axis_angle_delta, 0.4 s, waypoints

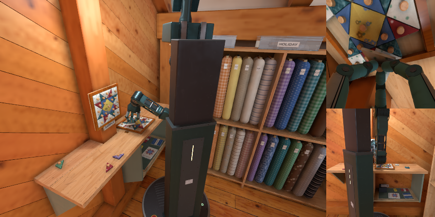R 267 274 76, 14 21 -97, -99 10 -13, 8, tips 0 -14 152, 9 5 150, -11 6 151. Base. Camera -746 324 635, 87 -25 -42, -27 -96 1

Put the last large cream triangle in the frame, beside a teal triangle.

position: 8.5 0.3 -0.3; rotation: -0.03 -0.07 -1.00 2.7; gripper: 0.0; thumb: 0.0 1.2 -0.6; index: -1.3 -0.7 -0.8; middle: 1.6 -0.9 -1.0
base: 0.0 0.0 0.0
